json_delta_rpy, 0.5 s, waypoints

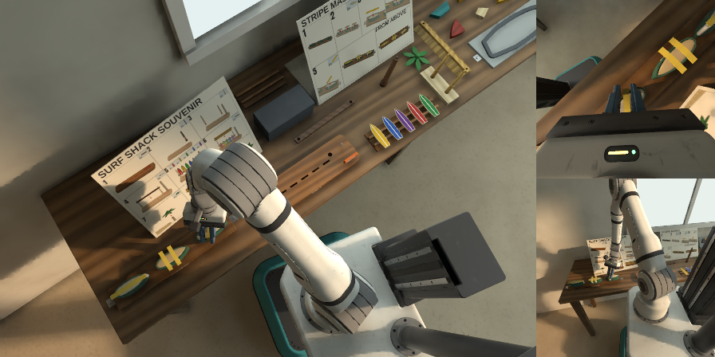R 309 -282 59, 24 47 -85, 89 -45 0, 17. Base. Camera 207 -57 1184, -11 -28 -96, -93 38 -1

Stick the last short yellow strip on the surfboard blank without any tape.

{"arm": {"position": {"x": -9.6, "y": -17.2, "z": 9.8}, "grip": 0.00}, "base": {"forward": 0.1, "left": -0.1, "turn_left": 0.0}}
